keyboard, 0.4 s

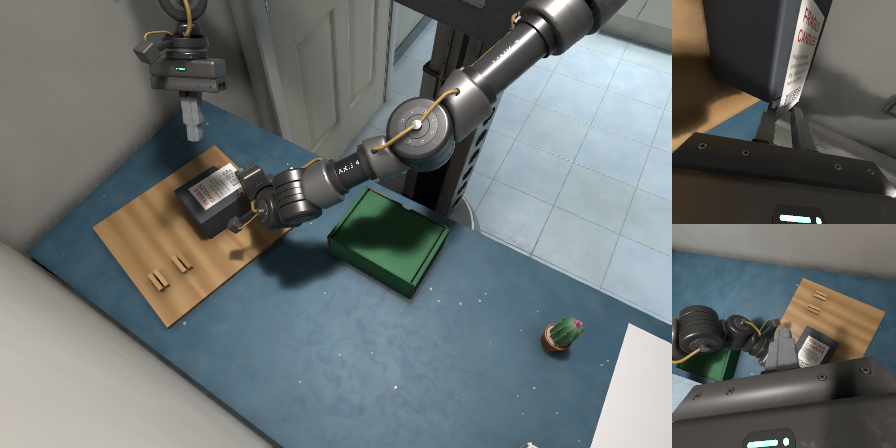R -266 533 497, -8 82 -57, -99 1 14, 0. L -246 767 573, -54 45 71, -27 -89 36, 20. Base. Camera 857, -4 86 50, 100 4 0

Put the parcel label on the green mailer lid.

R> z2 L> x6
